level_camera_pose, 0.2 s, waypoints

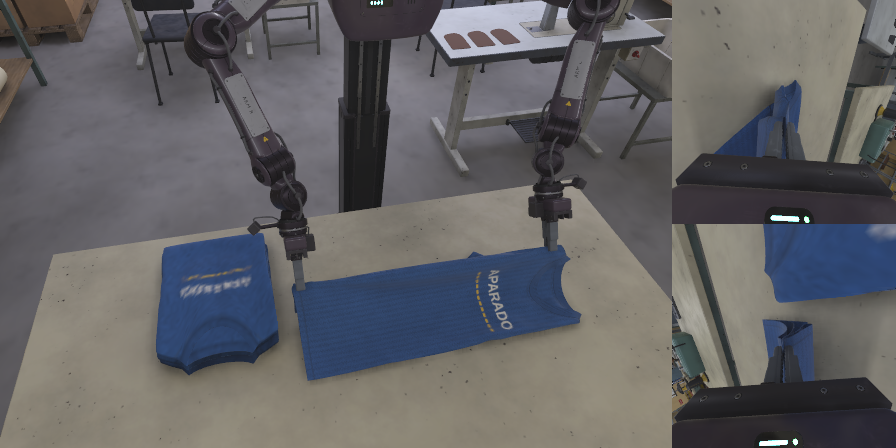R -90 873 624, 11 79 -61, -14 62 78, 3. L 525 871 736, 11 79 -61, 14 -62 -78, 5. Base. Camera 1000, -1 73 68, 100 1 0
R478718406511579439486562578003 L631718434511579439514438422005 B500500500

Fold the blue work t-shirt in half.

R478717405511579439486562577003 L631716433511579439514438422004
